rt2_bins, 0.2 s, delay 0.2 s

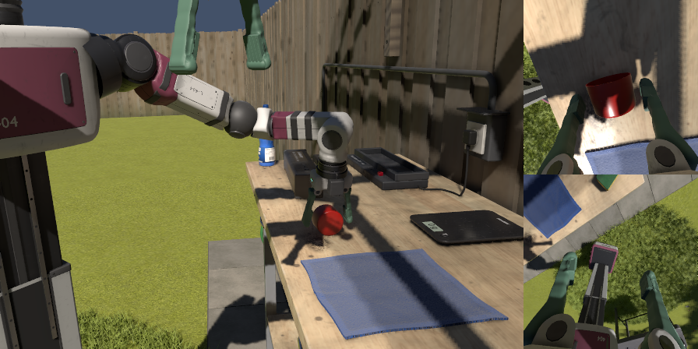R 527 18 409, 0 0 -100, 0 -100 0, 100. L 362 520 41, -16 14 -98, 67 75 0, 87. Camera 857 -333 412, -61 75 -26, 78 62 -3

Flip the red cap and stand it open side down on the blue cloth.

0 128 128 128 128 128 128 0 129 127 126 135 139 129 33
